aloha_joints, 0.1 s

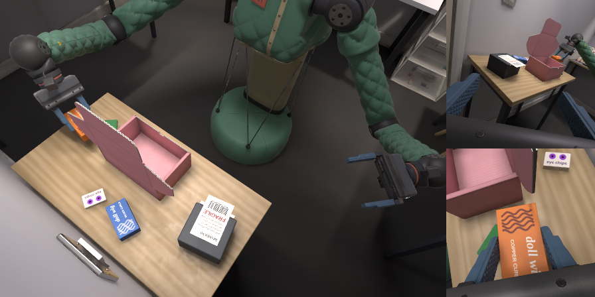R joints 53 34 -30 92 -99 96 -44, 869 -210 99, 11 57 -82, 99 -12 4, 56. L joints -6 40 38 120 -71 66 -36, 596 533 167, 69 -72 -7, -72 -69 11, 110. Torso joints 529. Base. Camera 1054 367 788, -45 -23 -86, -57 82 8
[-0.097, 0.693, 0.668, 2.094, -1.234, 1.157, -0.622, 1.00, 0.918, 0.592, -0.527, 1.613, -1.734, 1.677, -0.761, 0.51, 0.529, 0.000, 0.000, 0.000]

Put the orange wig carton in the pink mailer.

[-0.096, 0.695, 0.668, 2.094, -1.234, 1.156, -0.620, 1.00, 0.927, 0.636, -0.528, 1.725, -1.658, 1.728, -0.685, 0.48, 0.528, 0.000, 0.000, 0.000]
